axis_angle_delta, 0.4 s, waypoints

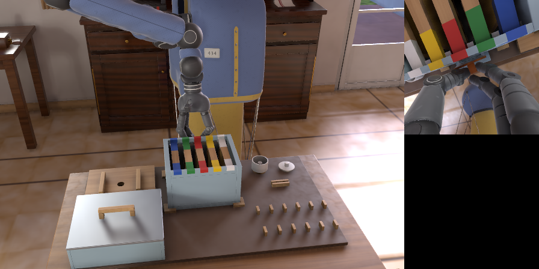R 605 -170 122, 22 3 -98, -40 -91 -11, 2, tips 0 -14 176, 15 17 178, -15 5 175. Base. Camera 1803 -281 893, -84 9 -53, 11 99 -1

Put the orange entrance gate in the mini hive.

position: 0.7 0.2 -0.4; rotation: -0.58 0.10 -0.81 1.6; gripper: 0.0; thumb: 0.0 0.6 -0.2; index: 0.0 -0.9 -0.4; middle: 0.0 0.0 0.0
base: 0.0 0.0 0.0
